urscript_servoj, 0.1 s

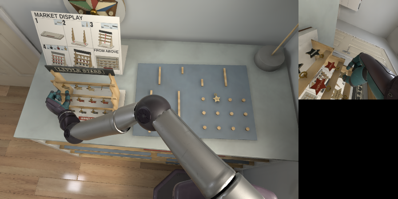R joints -46 90 48 58 14 -54 -132, 460 665 175, 95 6 -31, -5 100 5, 9, tips 15 30 125, 15 65 125, 6 43 74, -10 40 66, -22 39 60. Torso joints 897. Base. Camera 122 230 988, 38 7 -92, 9 -100 -4
servoj([-0.7986, 1.5789, 0.8376, 1.0172, 0.2465, -0.9416, -2.3083])
rq_move(232)
set_thumb([0.015, 0.030, 0.125])
set_index([0.015, 0.065, 0.125])
set_middle([0.006, 0.043, 0.074])
set_ring([-0.010, 0.040, 0.066])
set_little([-0.022, 0.039, 0.060])
set_torso([0.897])
set_base([0.000, 0.000, 0.0000])

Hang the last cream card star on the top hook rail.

rq_move(243)
set_thumb([0.015, 0.033, 0.125])
set_index([0.015, 0.062, 0.125])
set_middle([0.006, 0.044, 0.073])
set_little([-0.021, 0.039, 0.060])
set_base([0.000, 0.000, -0.0001])
